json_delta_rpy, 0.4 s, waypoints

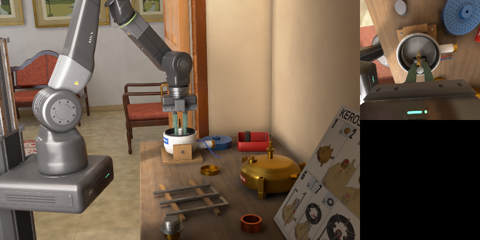R 376 216 945, 0 0 -100, 97 25 0, 17. Base. Camera 666 -1116 1325, -21 95 -24, 98 20 -4

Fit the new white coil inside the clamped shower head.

{"arm": {"position": {"x": -1.1, "y": -0.2, "z": -11.5}, "rotation": {"roll": 0.0, "pitch": 0.1, "yaw": 0.0}, "grip": 0.00}, "base": {"forward": -0.1, "left": -0.1, "turn_left": 0.0}}
